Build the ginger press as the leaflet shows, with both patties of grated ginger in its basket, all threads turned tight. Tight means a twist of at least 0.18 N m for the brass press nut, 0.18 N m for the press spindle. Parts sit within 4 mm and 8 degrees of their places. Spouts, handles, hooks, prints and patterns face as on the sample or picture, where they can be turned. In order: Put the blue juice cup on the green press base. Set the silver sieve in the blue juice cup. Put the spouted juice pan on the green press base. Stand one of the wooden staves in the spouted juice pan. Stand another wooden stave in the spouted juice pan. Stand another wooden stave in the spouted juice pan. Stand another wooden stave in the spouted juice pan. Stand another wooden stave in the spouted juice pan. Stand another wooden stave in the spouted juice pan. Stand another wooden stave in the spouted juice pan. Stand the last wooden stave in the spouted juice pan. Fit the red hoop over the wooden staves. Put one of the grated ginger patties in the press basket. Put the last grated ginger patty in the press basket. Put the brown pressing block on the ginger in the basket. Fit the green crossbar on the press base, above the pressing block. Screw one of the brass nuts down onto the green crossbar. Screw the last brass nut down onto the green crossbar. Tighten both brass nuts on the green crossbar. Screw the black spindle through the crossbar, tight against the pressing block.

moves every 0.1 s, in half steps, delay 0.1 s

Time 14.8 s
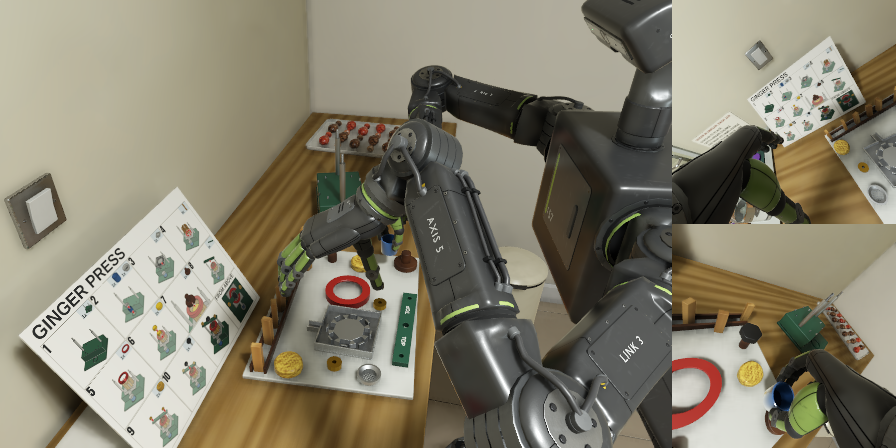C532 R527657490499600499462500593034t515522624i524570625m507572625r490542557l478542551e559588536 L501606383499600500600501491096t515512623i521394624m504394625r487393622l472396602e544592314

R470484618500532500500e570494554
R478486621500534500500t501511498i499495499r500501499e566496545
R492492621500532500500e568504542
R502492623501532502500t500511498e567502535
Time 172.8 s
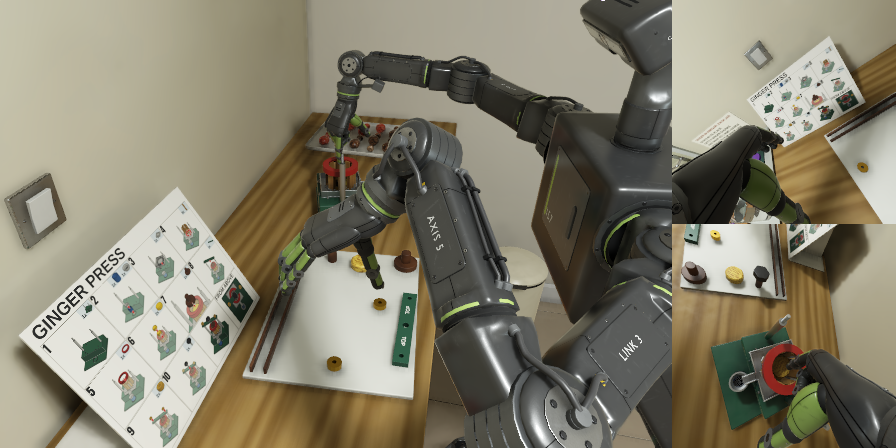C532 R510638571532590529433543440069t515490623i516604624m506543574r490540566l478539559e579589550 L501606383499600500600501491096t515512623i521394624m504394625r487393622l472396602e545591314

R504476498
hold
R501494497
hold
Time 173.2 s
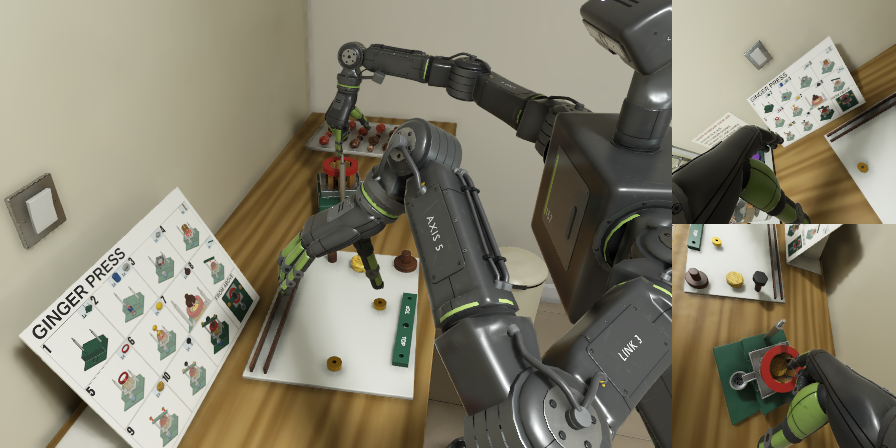C532 R510635571532590529433543440069t515490623i516604624m506543574r490540566l478539559e579588549 L501606383499600500600501491096t515512623i521394624m504394625r487393622l472396602e545591314

hold
hold
hold
hold
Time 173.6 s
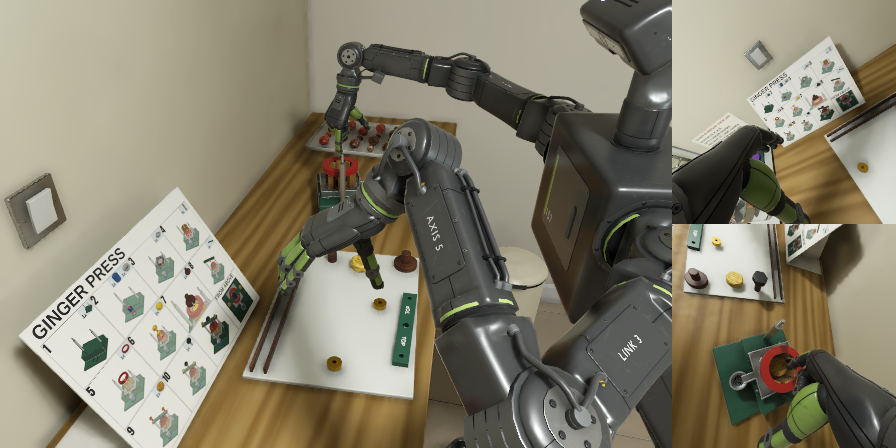C532 R510635571532590529433543440069t515490623i516604624m506543574r490540566l478539559e579588549 L501606383499600500600501491096t515512623i521394624m504394625r487393622l472396602e545591314

hold
hold
hold
hold
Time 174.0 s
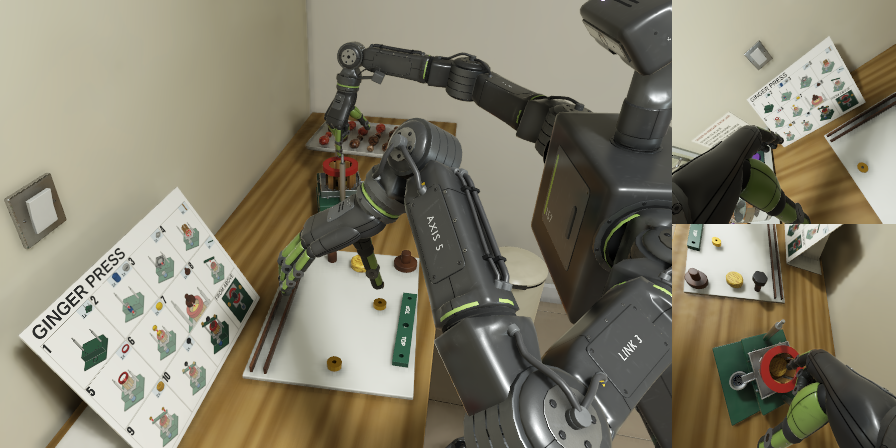C532 R510635571532590529433543440069t515490623i516604624m506543574r490540566l478539559e579588549 L501606383499600500600501491096t515512623i521394624m504394625r487393622l472396602e545591314

hold
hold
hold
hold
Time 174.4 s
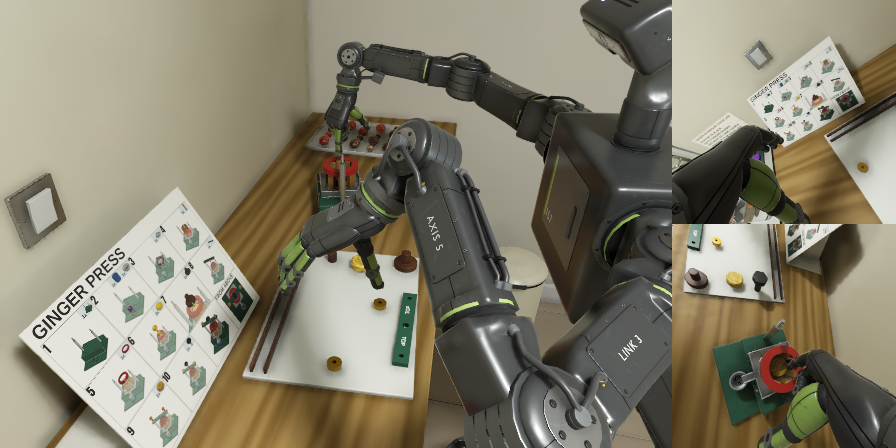C532 R510635571532590529433543440069t515490623i516604624m506543574r490540566l478539559e579588549 L501606383499600500600501491096t515512623i521394624m504394625r487393622l472396602e545591314

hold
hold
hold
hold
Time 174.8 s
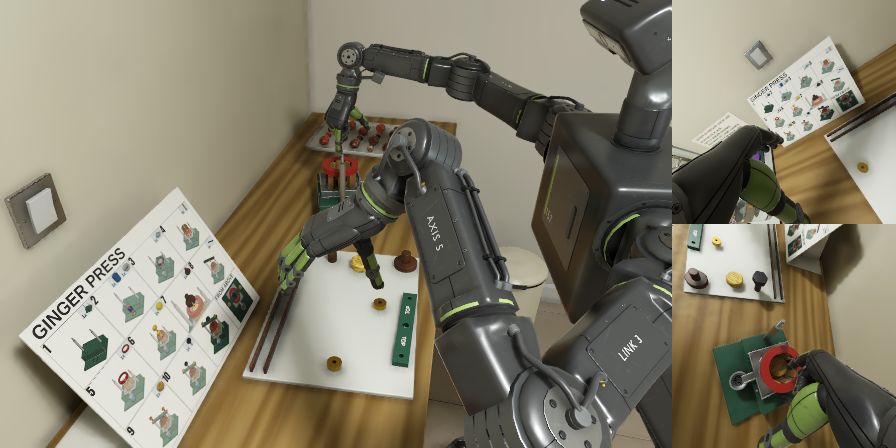C532 R510635571532590529433543440069t515490623i516604624m506543574r490540566l478539559e579588549 L501606383499600500600501491096t515512623i521394624m504394625r487393622l472396602e545591314

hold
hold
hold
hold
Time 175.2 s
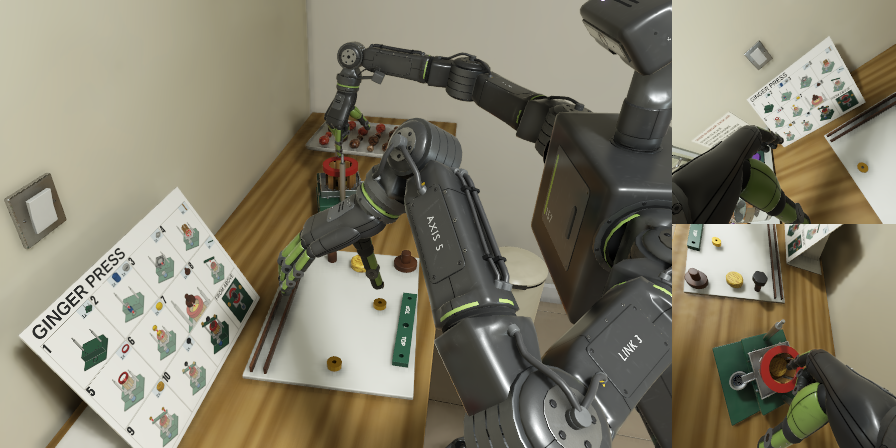C532 R510635571532590529433543440069t515490623i516604624m506543574r490540566l478539559e579588549 L501606383499600500600501491096t515512623i521394624m504394625r487393622l472396602e545591314

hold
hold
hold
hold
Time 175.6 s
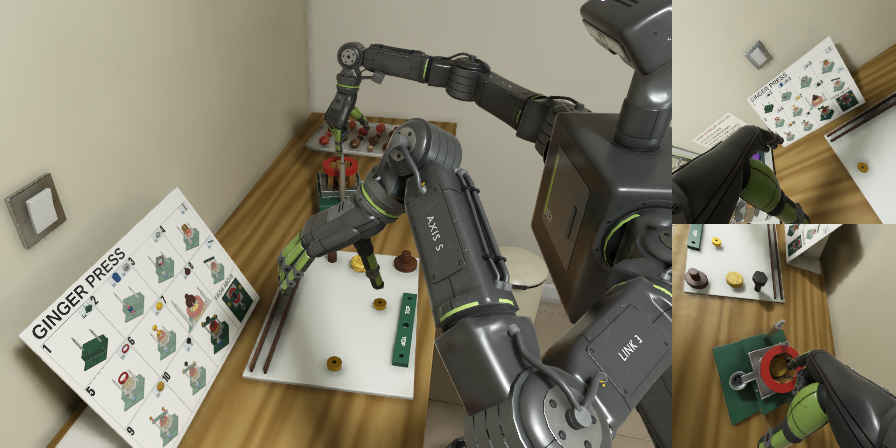C532 R510635571532590529433543440069t515490623i516604624m506543574r490540566l478539559e579588549 L501606383499600500600501491096t515512623i521394624m504394625r487393622l472396602e545591314

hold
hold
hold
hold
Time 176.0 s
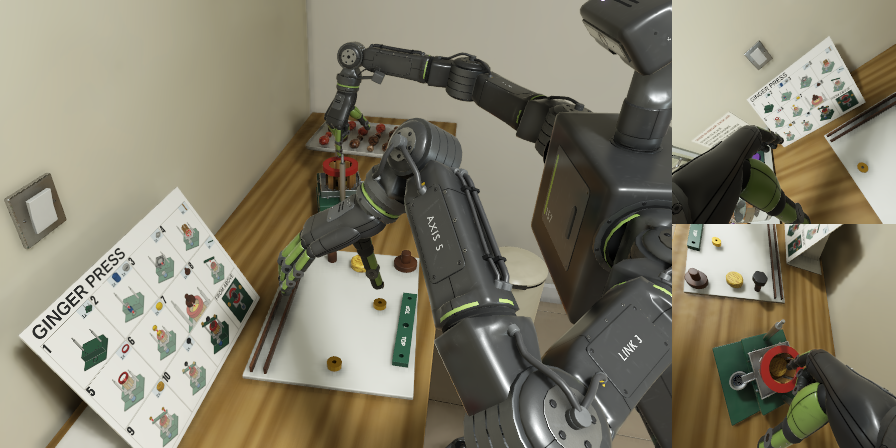C532 R510635571532590529433543440069t515490623i516604624m506543574r490540566l478539559e579588549 L501606383499600500600501491096t515512623i521394624m504394625r487393622l472396602e545591314

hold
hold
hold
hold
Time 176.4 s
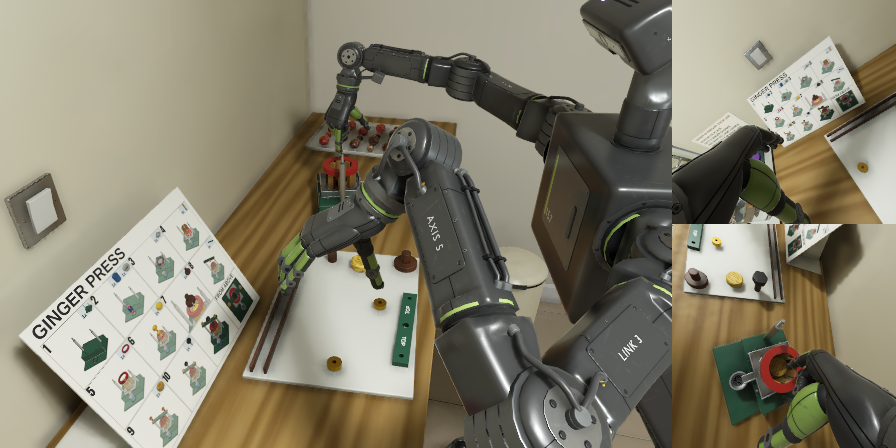C532 R510635571532590529433543440069t515490623i516604624m506543574r490540566l478539559e579588549 L501606383499600500600501491096t515512623i521394624m504394625r487393622l472396602e545591314

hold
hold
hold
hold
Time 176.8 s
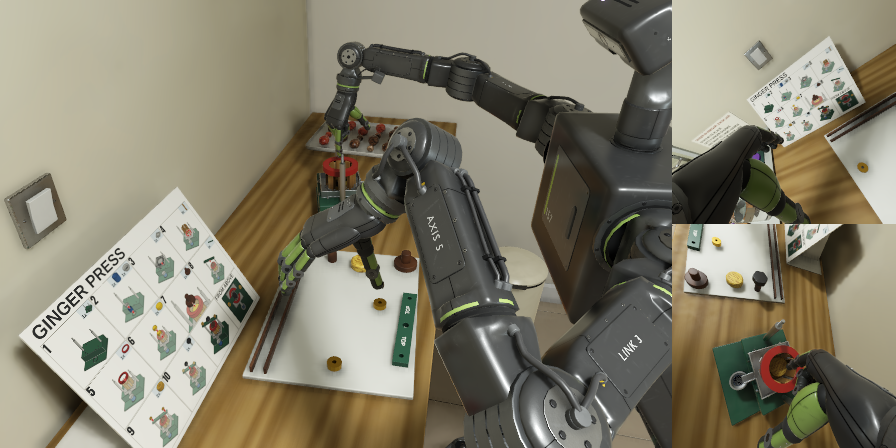C532 R510635571532590529433543440069t515490623i516604624m506543574r490540566l478539559e579588549 L501606383499600500600501491096t515512623i521394624m504394625r487393622l472396602e545591314

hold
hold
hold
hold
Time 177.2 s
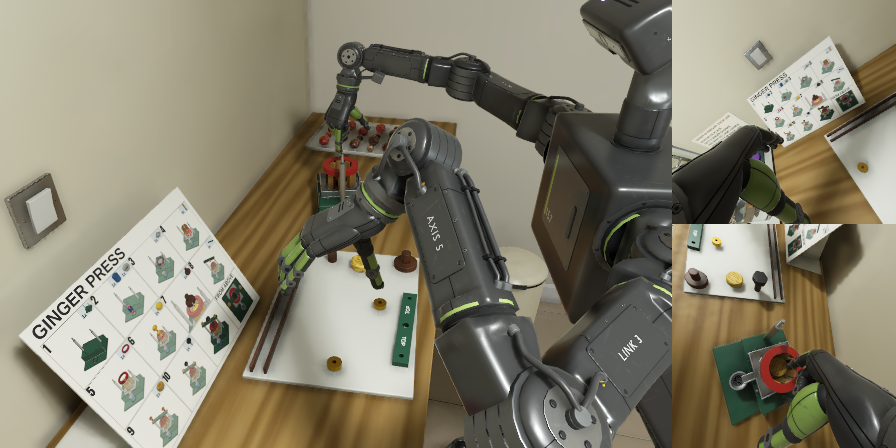C532 R510635571532590529433543440069t515490623i516604624m506543574r490540566l478539559e579588549 L501606383499600500600501491096t515512623i521394624m504394625r487393622l472396602e545591314

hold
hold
R512494496500502500500t500507501i500493501
R523490493501504502500t500516501i500483501
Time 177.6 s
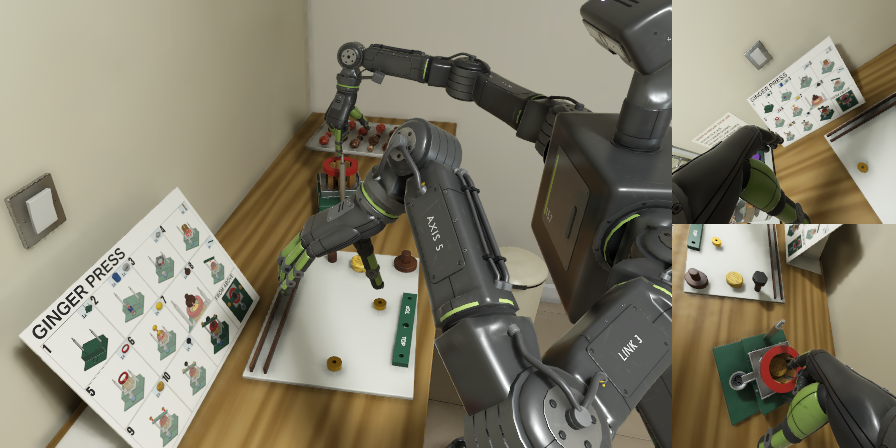C532 R511635571532590529432544441067t515491624i516603624m506543574r490540566l478539559e580588550 L501606383499600500600501491096t515512623i521394624m504394625r487393622l472396602e545591314

R536490477501508506500
R544494458501516511500t500511500i500493500
R543500434501528515500i500496500
R538510411504538521500
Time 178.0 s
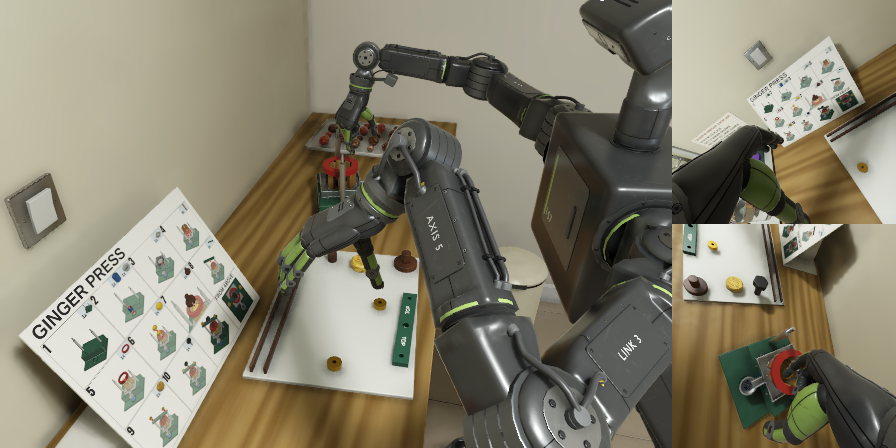C532 R519634562529592526422539450045t515506624i516588625m506543574r490540566l478539559e596590555 L502606383499600500600501491096t515512623i521394624m504394625r487393622l472396602e545591314

R531520392503548523500
R524526384502558526500
R516528386502562526500
R509530390501562524500
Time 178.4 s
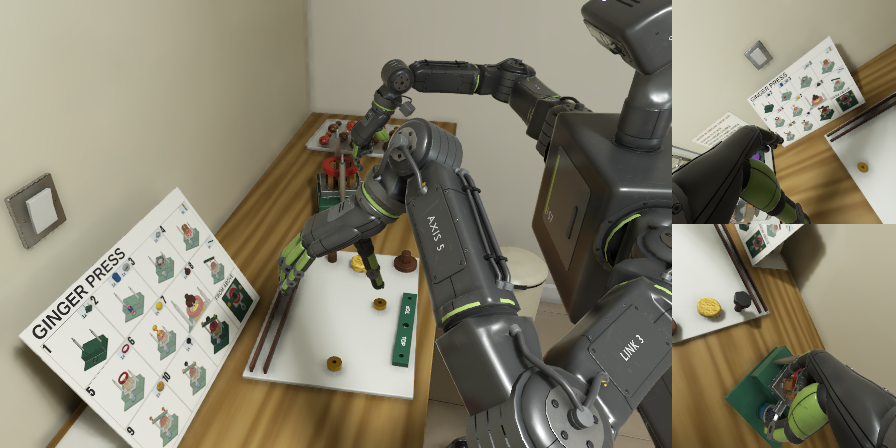C532 R524640539520596519403523488043t515507624i516586625m506543574r490540566l478539559e609593557 L502606383499600500600501491096t515512623i521394624m504394625r487393622l472396602e545591314

R504532397500564522500
R499534402499566521500e441494494 Le501500502
R495536406498566519500e412492486
R490534409498568519500e385498477
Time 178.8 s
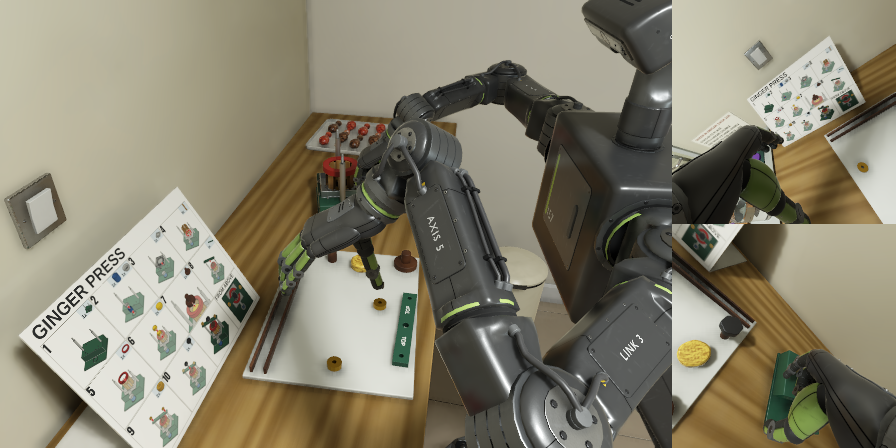C532 R524648517512599511406507534043t515507624i516586625m506543574r490540566l478539559e598592556 L501606383499600500600501492096t515512623i521394624m504394625r487393622l472396602e544591314

R486538411497570517500e364512461
R482540415497570515500e358516442
R480544421496568513500
R479544428495564512500
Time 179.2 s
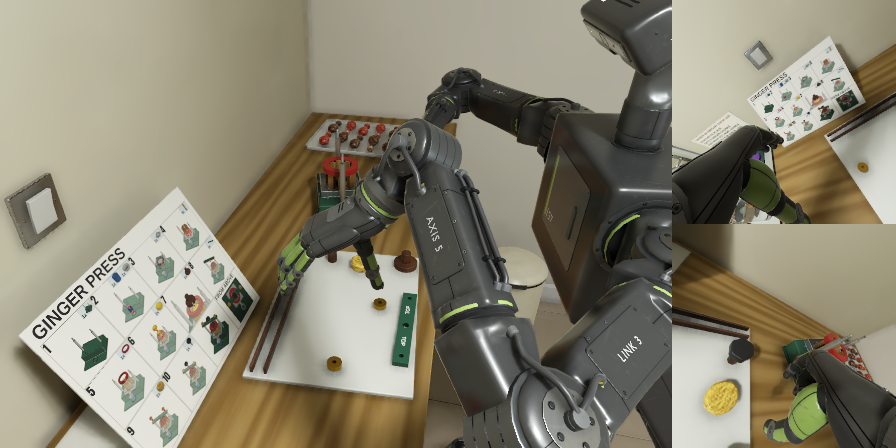C532 R519658499504600504436499576043t515507624i516586625m506543574r490540566l478539559e569596544 L501606383499600500600501491096t515512623i521394624m504394625r487393622l472396602e544592314

R481542440496554509500
R485540456496542506500e437518442
R491532473497526504500e460502462
R495522489497512504500
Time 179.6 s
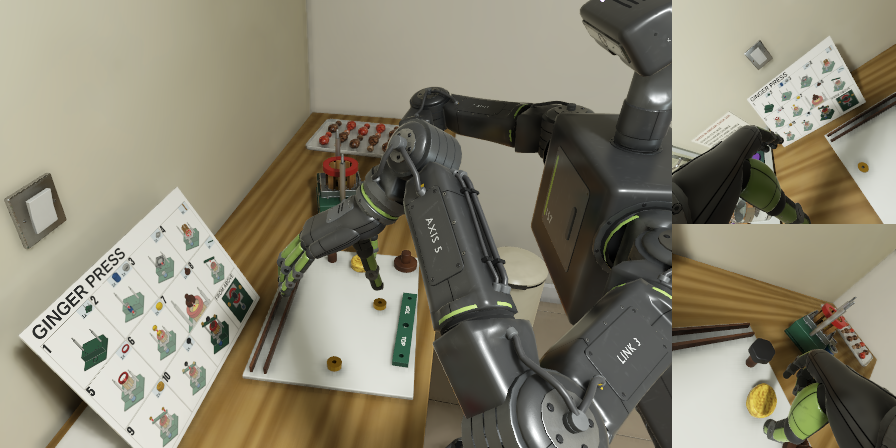C532 R515666488500600501463499593043t515507624i516586625m506543574r490540566l478539559e555601532 L501606383499600500600501491096t515512623i521394624m504394625r487393622l472396602e544592314

R498514496498506501500
hold
hold
hold
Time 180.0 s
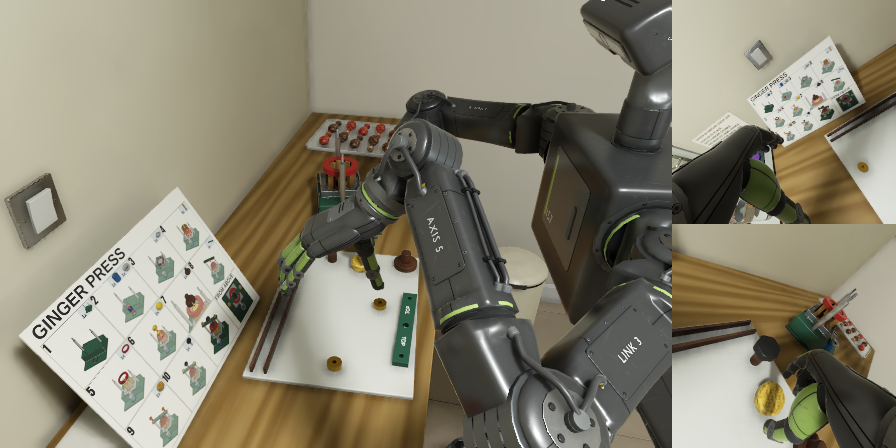C532 R515669488500600500465500594043t515507624i516586625m506543574r490540566l478539559e554602531 L501606383499600500600501491096t515512623i521394624m504394625r487393622l472396602e545591314

hold
hold
R502498504
hold
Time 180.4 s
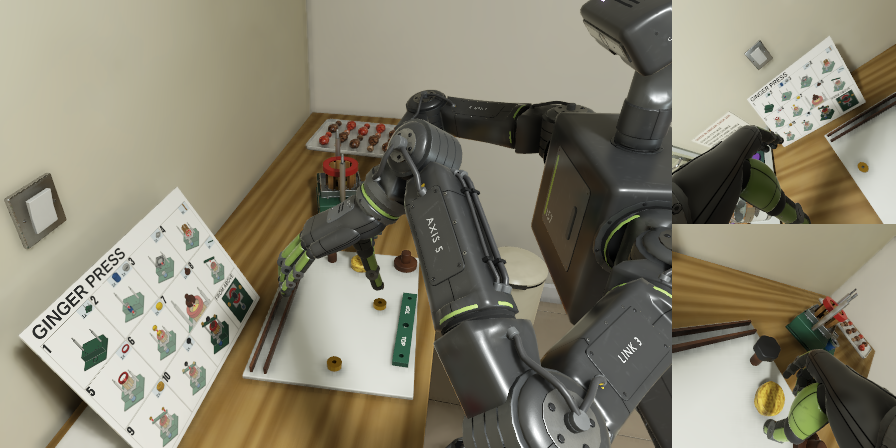C532 R515669488500600500465500594043t515507624i516586625m506543574r490540566l478539559e554602531 L501606383499600500600501491096t515512623i521394624m504394625r487393622l472396602e545591314

hold
hold
R502504499
R499512498499498503500
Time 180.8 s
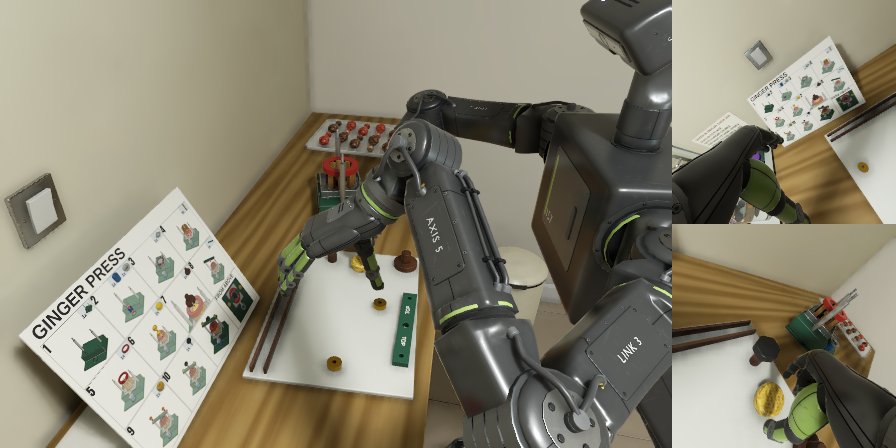C532 R515669488500600500465500594043t515507624i516586625m506543574r490540566l478539559e554602531 L501606383499600500600501491096t515512623i521394624m504394625r487393622l472396602e545591314

R499520498
R500524500t499505500i499496500
R502522499498500501500
R503516501t500504500
